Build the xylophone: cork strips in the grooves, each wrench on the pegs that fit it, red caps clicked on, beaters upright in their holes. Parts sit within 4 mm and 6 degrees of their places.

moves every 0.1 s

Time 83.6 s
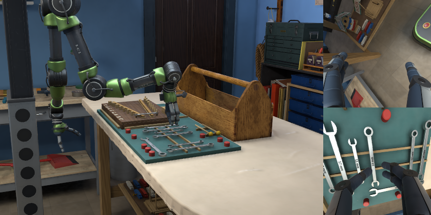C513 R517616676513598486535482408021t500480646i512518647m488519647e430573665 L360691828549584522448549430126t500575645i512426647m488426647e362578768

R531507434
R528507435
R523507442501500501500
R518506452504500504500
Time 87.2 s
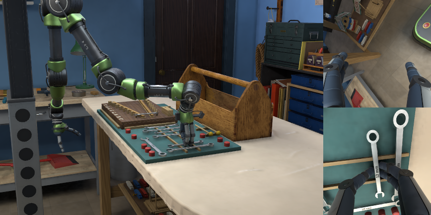C513 R530630647504599490536489407008t500486646i512511648m488512648e450564654 L360691828549584522448549430126t500575645i512426647m488426647e362578768

Rt500506497i500495497m500495497
Rt500512494i500491495m500492495
R499498501t500517492i500487494m500489494
R497492505
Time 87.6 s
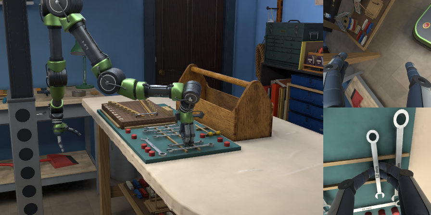C513 R530630647504599490536489407006t500488645i512510647m488511646e450564654 L360691828549584522448549430126t500575645i512426647m488426647e362578768

R494486511499500499500
R488481526m500488495
R482479540498500498500
R477479554
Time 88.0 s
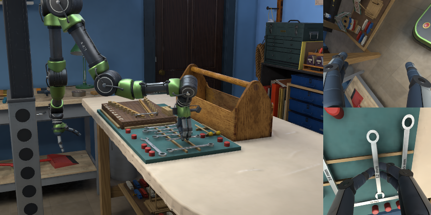C513 R528626653505599489536488408006t500488645i512510647m488511646e446567657 L360691828549584522448549430126t500575645i512426647m488426647e362578768

R473480562499500498500
R470482565
R468484565501500500500
R466486564501500501500
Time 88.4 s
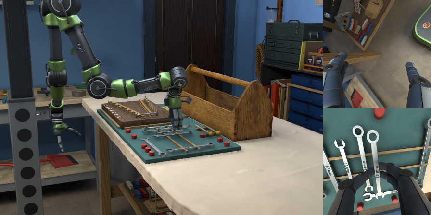C513 R519620673507599488536486408006t500488645i512510647m488511646e436571664 L360691828549584522448549430126t500575645i512426647m488426647e362578768

R464487563502500502500
R464489563502500502500
R464489563502500502500
R465489564
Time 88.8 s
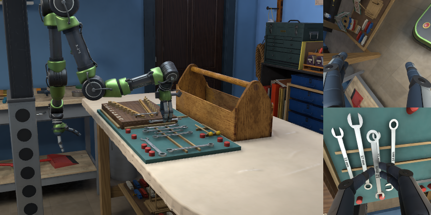C513 R508616693505599489536488408006t500488645i512510647m488511646e428574668 L360691828549584522448549430126t500575645i512426647m488426647e362578768

R465490565
R465490565501500501500
R466491565
R466492565
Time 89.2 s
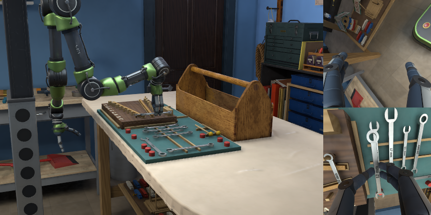C513 R496613716504599489536489408006t500488645i512510647m488511646e423575672 L360691828549584522448549430126t500575645i512426647m488426647e362578768

R467492565
R467493565
R467494565
R467495565
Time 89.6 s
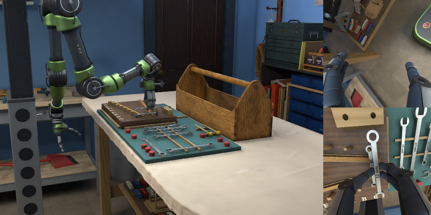C513 R488611735504599489536489408006t500488645i512510647m488511646e422575677 L360691828549584522448549430126t500575645i512426647m488426647e362578768

R468497562
R472499554
R477501544
R483502531
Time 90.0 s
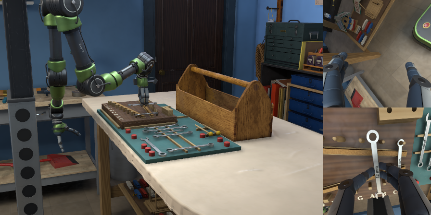C513 R478611754504599489536489408006t500488645i512510647m488511646e423573684 L360691828549584522448549430126t500575645i512426647m488426647e362578768

R488503521
R493503512
R496504506
R498503502
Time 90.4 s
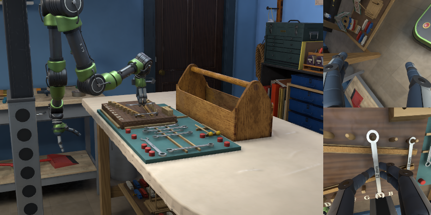C513 R476613759504599490536489407006t500488645i512510647m488511646e423573686 L360691828549584522448549430126t500575645i512426647m488426647e362578768

hold
hold
R499499499
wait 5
R500499498
R500499497
hold
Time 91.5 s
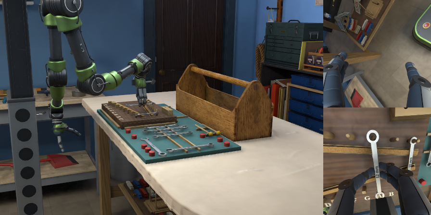C513 R476613759504599490536489407006t500488645i512510647m488511646e423573686 L360691828549584522448549430126t500575645i512426647m488426647e362578768

hold
hold
hold
R499501499501500499500
R499503498501500498500
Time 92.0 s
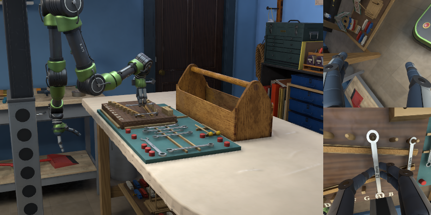C513 R476613759504599490536489407006t500488645i512510647m488511646e422573686 L360691828549584522448549430126t500575645i512426647m488426647e362578768

R499505498502501496500
R499506498
R499507498
R499507498
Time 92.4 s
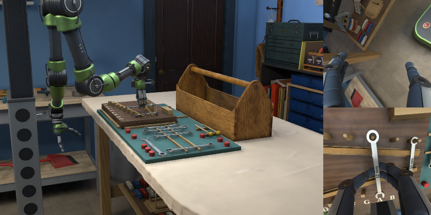C513 R476615759507599492535490407006t500488645i512510647m488511646e421574684 L360691828549584522448549430126t500575645i512426647m488426647e362578768

R499507499500500499500
R499507499
R499507499500500500500
R499507499
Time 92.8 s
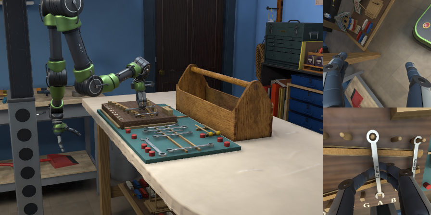C513 R476618759508599491535489407006t500488645i512510647m488511646e420574684 L360691828549584522448549430126t500575645i512426647m488426647e362578768

R500506499500500501500
R500505499500500501500t500508497i500492497m500494498
Rt500501500i500499500m500499500
Rt500499500i500501500m500501500
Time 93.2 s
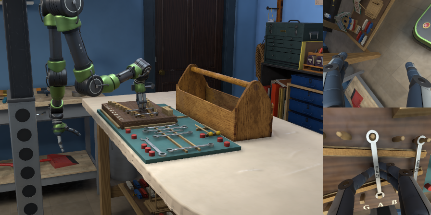C513 R476619759507599491535490407008t500486645i512511647m488512647e420574684 L360691828549584522448549430126t500575645i512426647m488426647e362578768

Rt500498500i500503500m500503500
Rt500497499i500504499m500504499
Rt500495500i500506500m500505500
Rt500496500i500505500m500504500
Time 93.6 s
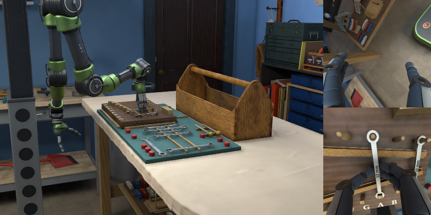C513 R476619759507599491535490407017t500482645i512516647m488516646e420574684 L360691828549584522448549430126t500575645i512426647m488426647e362578768

Rt500498500i500503500
hold
hold
R499491498499499500500t500499501i500501500m500501500
R500483496499497499500
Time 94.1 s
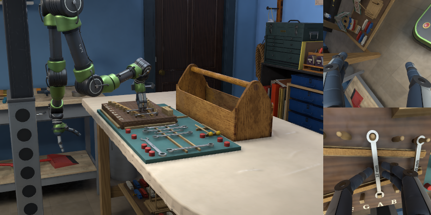C513 R476619759507599491536489407020t500481645i512518647m488518647e420574684 L360691828549584522448549430126t500575645i512426647m488426647e362578768

R504478491498488498500
R508480484497478496500
R514485476495467494500
R519489471494459490500
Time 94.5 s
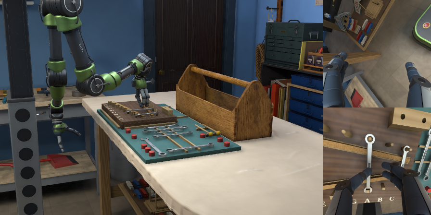C513 R479613754514599490556484419021t500480646i512519647m488518647e422573684 L360691828549584522448549430126t500575645i512426647m488426647e362578768

R521493469492454486500
R522496468492453481500
R521499468492453478500
R520500466493453476500
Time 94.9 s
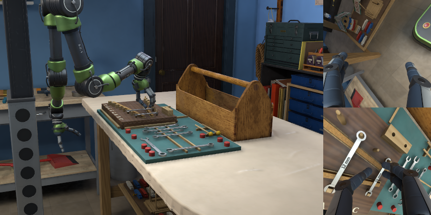C513 R487612744538593495583464457021t500480646i512519647m488518647e421574682 L360691828549584522448549430126t500575645i512426647m488426647e362578768

R520501464494453477500
R519502460495452479500
R519503457494450482500
R519504454493449485500
